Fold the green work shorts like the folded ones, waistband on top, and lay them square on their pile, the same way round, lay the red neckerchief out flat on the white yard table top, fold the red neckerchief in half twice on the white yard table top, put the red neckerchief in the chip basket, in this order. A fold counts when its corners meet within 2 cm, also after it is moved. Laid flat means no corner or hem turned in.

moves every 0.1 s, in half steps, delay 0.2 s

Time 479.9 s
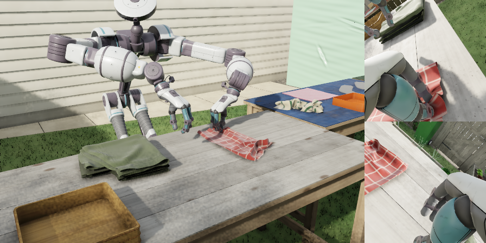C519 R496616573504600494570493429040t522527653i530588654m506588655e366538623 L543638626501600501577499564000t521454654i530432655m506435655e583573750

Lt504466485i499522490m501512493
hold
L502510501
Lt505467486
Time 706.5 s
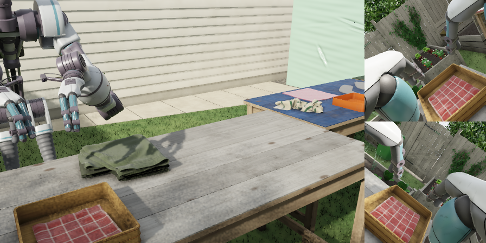C519 R376584477524594474563465431119t521486652i530629654m505630655e256606539 L408584496511594466473535590119t521514651i530370653m506370654e410607631

R480482535498500499500 L480482535
R480482535497500498500 L480482535498500499500
R480482535 L480482535498500499500t499500500
R480482535498500499500 L480484535498500499500
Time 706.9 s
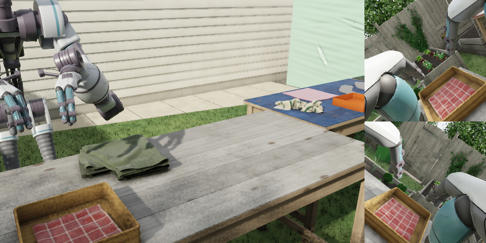C519 R372580484525593473562463431119t521486652i530629654m505630655e253607541 L404580502511593464473538589119t522514651i530370653m506370654e410609635

R480480535498500499500 L480482535498500499500
R480482535498500499500 L480480535497500500500
R481484533498500499500 L480482535497500500500
R480482535498500499500 L480484535
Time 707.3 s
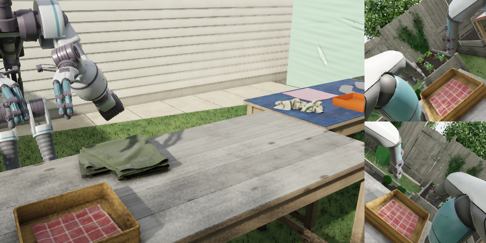C519 R368576491527592471562461432119t521486652i530629654m505630655e250609543 L400577510512592462474540588119t521514651i530370653m506370654e409610639

R480484535498500499500 L478484534498500499500
R482484532 L481484531498500499500
R484486526498500499500e488500499 L483486527
R488488521 L488490521498500499500
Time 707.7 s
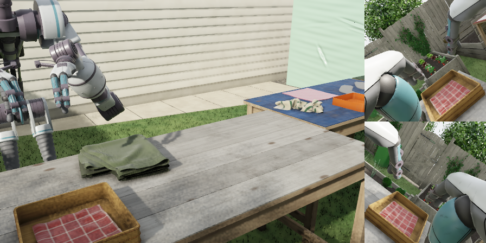C519 R364573498528591470561459433119t521486652i530629654m505630655e248610544 L396573517512591460474542587119t521514651i530370653m506370654e409612642

R492494514 L492494514
R497496508 L495496507
hold
L500500500
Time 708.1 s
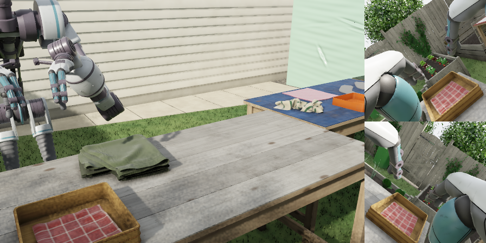C519 R362571502529591469561458433119t521486652i530629654m505630655e246610545 L393571520513590459474543586119t521514651i530370653m506370654e409613644

hold
hold
hold
hold
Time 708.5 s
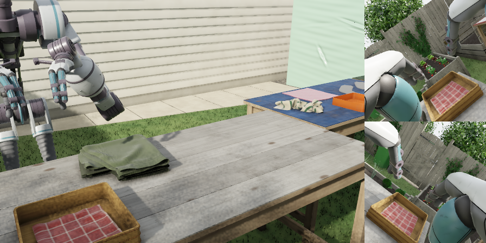C519 R362571502528591469561458433119t521486652i530629654m505630655e246610544 L393571521513590459474543587119t521514651i530370653m506370654e409612644

hold
hold
hold
hold
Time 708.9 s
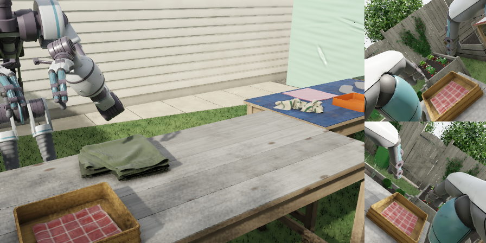C519 R362571502528591469561458433119t521486652i530629654m505630655e246610544 L393571521513590459474543587119t521514651i530370653m506370654e409612644

hold
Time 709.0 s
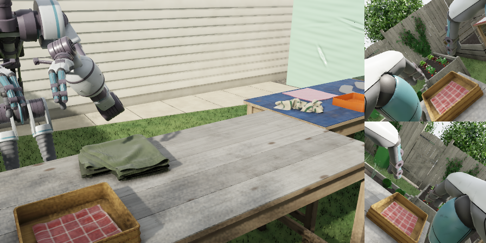C519 R362571502528591469561458433119t521486652i530629654m505630655e246610544 L393571521513590459474543587119t521514651i530370653m506370654e409612644

hold
hold
hold
hold
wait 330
done
